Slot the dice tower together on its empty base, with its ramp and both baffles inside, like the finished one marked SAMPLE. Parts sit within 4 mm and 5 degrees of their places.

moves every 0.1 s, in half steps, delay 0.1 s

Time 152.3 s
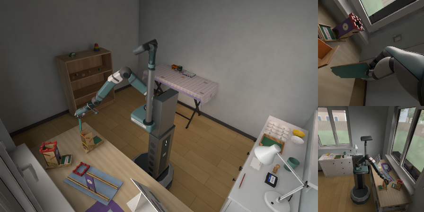C534 R344751547463591520421480442001t514537624i520552626m504553626e445647570

R505528369507474495500
R535530383513472488500
R554530403516472485500
R557530438514478486500
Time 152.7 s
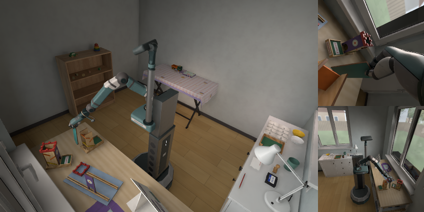C534 R346757522464591519432489427001t514537624i520552626m504553626e443651560

R549530472509486490500
R533530497505494496500
R523526510
R512516508
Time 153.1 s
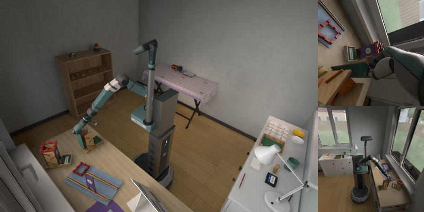C534 R355762517467592522438497421001t514537624i520552626m504553626e444652558

R506506504
hold
hold
hold
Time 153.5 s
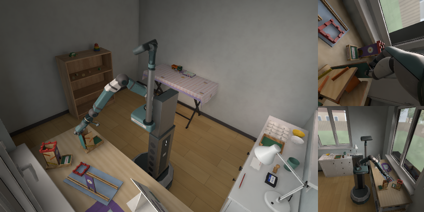C534 R356765519467592522438497421001t514537625i520552626m504553626e444652558

hold
hold
hold
hold
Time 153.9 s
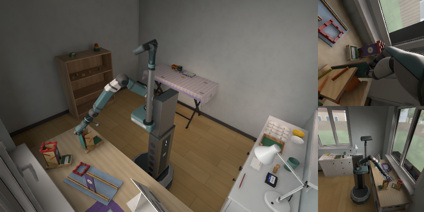C534 R356765519467592522438497421001t514537625i520552626m504553626e444652558

hold
R501500504
R503500507
R503500512500502500500
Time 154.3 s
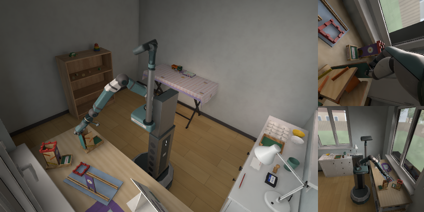C534 R357765519467592522438497421001t514537624i520552626m504553626e444652558

R503500512
R504500511
R504500509
R501502508
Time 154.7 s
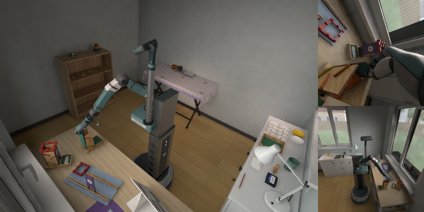C534 R357765521467592523438497422001t514536625i520552626m504553626e444651559

R500506504
R501512502
R500516500m500495497
R500510500500500500500
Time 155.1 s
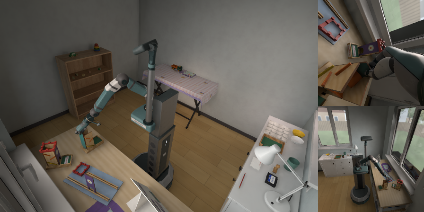C534 R357767522467592523437497422001t514536625i520552626m504553626e443652558

hold
R501502502
hold
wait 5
R507504501
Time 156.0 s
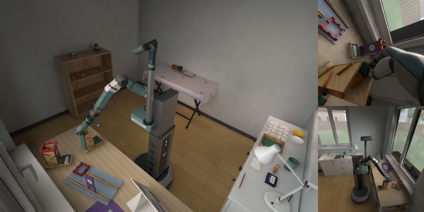C534 R357768522467592523437497422001t514536625i520552626m504553625e443652558

R513508501
R512512502
R504514500
R501516502
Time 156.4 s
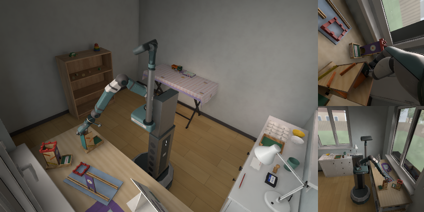C534 R359769522467592523438497422001t514537624i520552626m504553625e443653558

R501514502
R501508502
hold
R500502500
R501500502t503512496i500490496m500497498
R501500502t501504499i500497499m500499500
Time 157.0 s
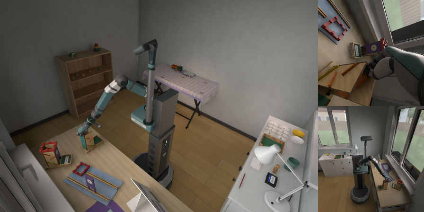C534 R359770522467592523438497422001t514536624i519552626m504553625e442653558

Rt500499500i500501500m500501500
Rt500497500i500503500m500503500
R500500500t500495500i499505500m500505500
Rt501488500i499517500m500512500
Rt501492500i501515499
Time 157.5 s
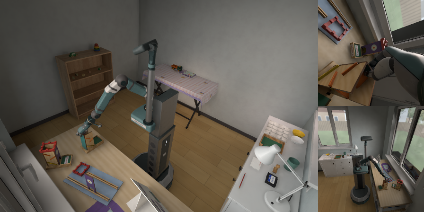C534 R359771522467592523438497422010t514532625i519557626m504557625e442653558

Rt501496500i502508499
Rt500501500i502500499
hold
Rt500501500
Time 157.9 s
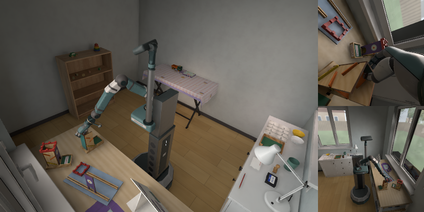C534 R359770522467592523438497422025t515527625i521567625m504567626e442653558

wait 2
R500478500
R500454496
R502438473499496498500
R503438443499494496500
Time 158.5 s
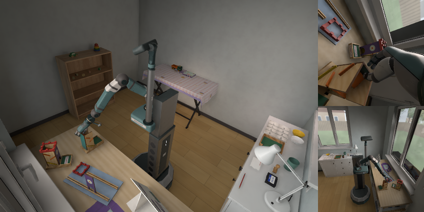C534 R359764521467592522438497422024t515527625i521567625m504567626e446649559

R505458405498490494500
R508484380497488493500
R511500373497488493500
R513504383496488495500
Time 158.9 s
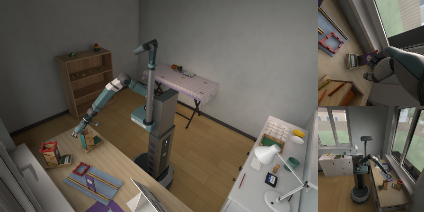C534 R360757501470594519444498417024t515527625i521567625m504567626e448652551

R511502409497492497500
R509500438497494499500
R506500467
hold
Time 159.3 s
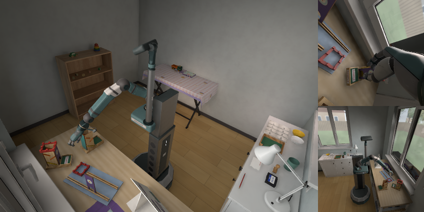C534 R362758484471594516448498414024t515527625i521567625m504567626e447656545

hold
hold
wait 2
R502498499
hold
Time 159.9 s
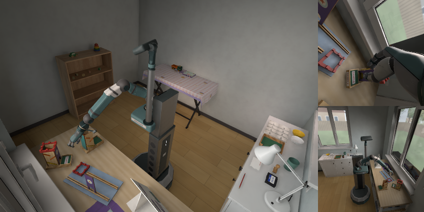C534 R362758484471595515449498414024t515527625i521567625m504567626e447656545

hold
hold
B496500499
B485500499
B469500499
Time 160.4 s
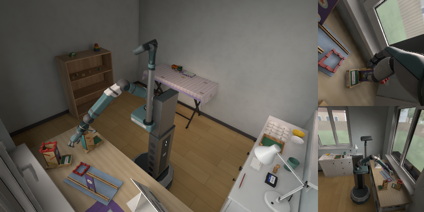C534 R363758483471595515448498414024t515527625i521567625m504567626e449656544

R505498496500500500500 B455500499
B446500499
B442500499
B444500499
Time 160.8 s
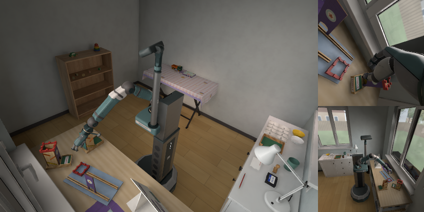C534 R378758471471595515448498415024t515527625i521567625m504567626e465656530

B452500498
R499500503 B465500499
B481500499
hold
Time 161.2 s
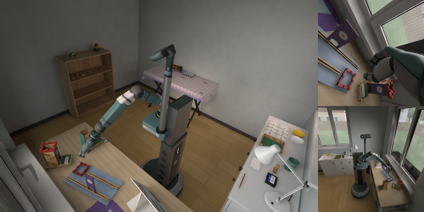C534 R391758460471594515448498415024t515527625i521567625m504567626e477656521

hold
hold
hold
R503498497
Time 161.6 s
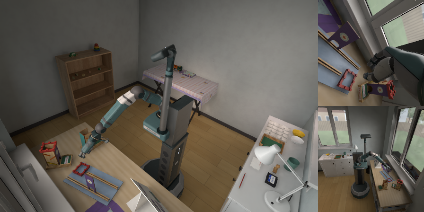C534 R391758461471595515448498415024t515527625i521567625m504567626e477656521

R504498483499498498500
R510498461499496498500
R521498433499494496500
R529496413498492494500
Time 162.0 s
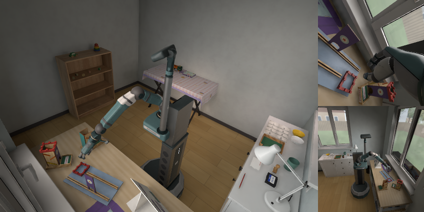C534 R392758457472595515449498414024t515527625i521567625m504567626e477657519

R540492396498490494500
R546494389498490494500
R547502397498490494500
R541512414498492494500
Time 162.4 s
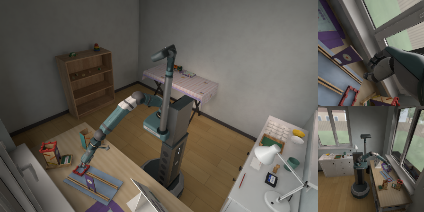C534 R401757434476596511455499411024t515527625i521567625m504567626e480665509

R526524446
R513532478
R505524496
hold
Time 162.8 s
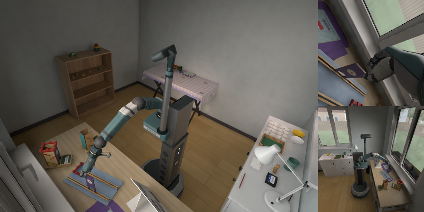C534 R405761425477597510458500409024t515527625i521567625m504567626e480670505

R502500499500500500500
hold
hold
R500514500
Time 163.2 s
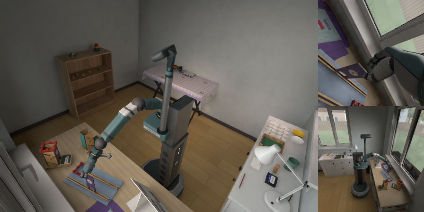C534 R405762425477597510458500409024t515527625i521567625m504567626e480670505

R501530502
R500538500
R500532500
R500520500
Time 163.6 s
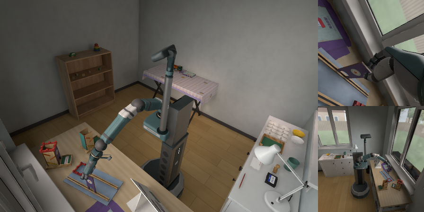C534 R405768425477597510458500409024t515527625i521567625m504567626e479674504

hold
hold
Rt500506500i500496500m501494500
hold
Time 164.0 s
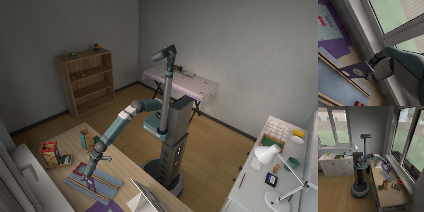C534 R405770425477597510458500409022t515528625i521566625m504566626e479675503

Ri500496500m500494500
Rt500505500i500496500m500494500
Rt500505500i500496500m500494500
Rt500505500i500495500m500494500
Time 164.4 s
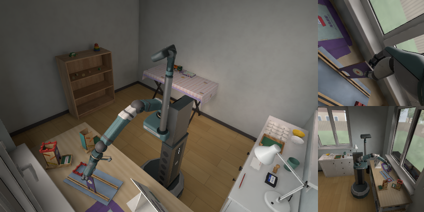C534 R405770425477597510458500409009t515535625i521560625m504557626e479674503

Rt500505500i500495500m500494500
Rt500500499i500495500m500499499
Rt500500499i500495500
Ri500495500
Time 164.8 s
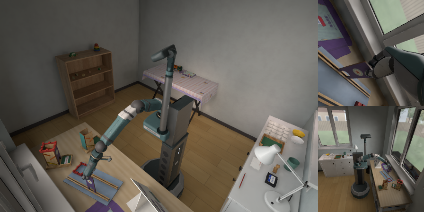C534 R405770425477597510458499409004t515536625i521556626m504555626e479674503

Rt500505499i500499499m500497499
Rt501512497i500496498m500496499
Rt502517494i499493496m500494498
Rt502517494i499491496
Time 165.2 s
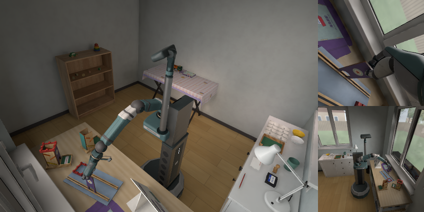C534 R405770425477597510458500409001t515538624i521554625m504555625e479674503

Rm501493497
Rt502515495
R501496502
R501486502
R500472500
R500462500
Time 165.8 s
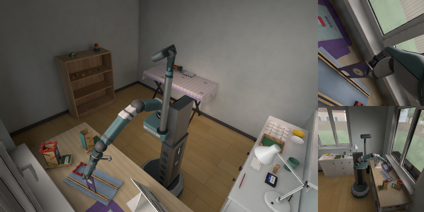C534 R405767425477597510458499409001t515538624i521554625m505554625e479673504

R501460502
R501472502
hold
hold
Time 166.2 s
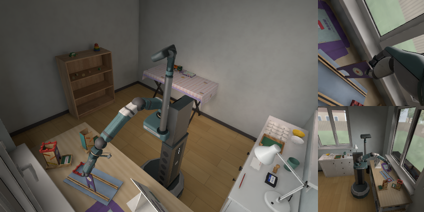C534 R405762425477597510458499409001t516538624i521554625m505554625e480670505

hold
R507490523
R515478548501502502500
R523462579499506503500
